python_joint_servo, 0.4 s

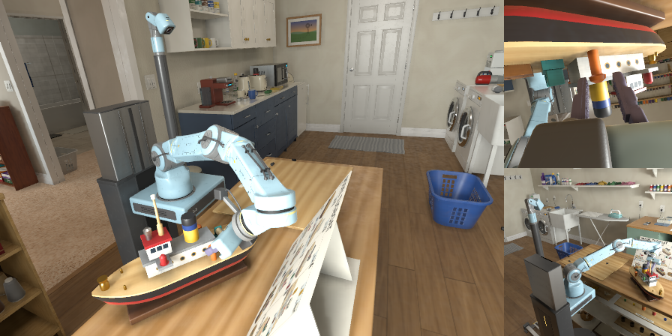R joints 21 68 -34 43 -62 145 -104, 512 -374 969, -77 -3 -63, 1 -100 3, 31. Torso joints 506. Base. Camera 840 -836 1390, -40 83 -39, 91 41 -6
arm.servo_j([0.368, 1.189, -0.594, 0.742, -1.086, 2.534, -1.824])
arm.gripper.move(0.031)
torso.move(0.506)
base.move(0.000, 0.000, 0.000)

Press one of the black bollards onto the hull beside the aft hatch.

arm.servo_j([0.281, 1.087, -0.582, 0.842, -1.103, 2.439, -1.826])
